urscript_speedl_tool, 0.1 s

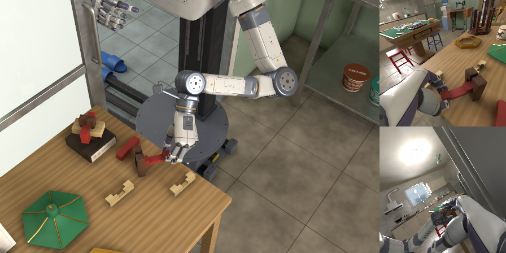R -150 809 1118, 94 15 -31, -23 -39 -89, 96, tips 15 -12 123, 21 106 124, 4 106 125, -13 107 122, -28 104 102. L -19 1040 758, -41 90 -16, -32 2 95, 17, tips 15 -32 124, 24 -63 125, 7 -64 125, -10 -43 56, -22 -42 51. Camera 1089, 3 77 64, 100 -5 0

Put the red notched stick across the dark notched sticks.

speedl(in_tool([0.000, 0.000, 0.000, 0.00, 0.00, 0.00]), a=5) # right
rq_move(0) # right
set_thumb([0.000, 0.000, 0.000]) # right
set_index([0.000, 0.000, 0.000]) # right
set_middle([0.000, 0.000, 0.000]) # right
set_ring([0.000, 0.000, 0.000]) # right
set_little([0.000, 0.000, 0.000]) # right
speedl(in_tool([0.069, 0.003, 0.036, 0.00, 0.00, 0.00]), a=5) # left
rq_move(250) # left
set_thumb([0.000, 0.000, 0.000]) # left
set_index([0.000, 0.000, 0.000]) # left
set_middle([0.000, 0.000, 0.000]) # left
set_ring([0.000, 0.000, 0.000]) # left
set_little([0.000, 0.000, 0.000]) # left
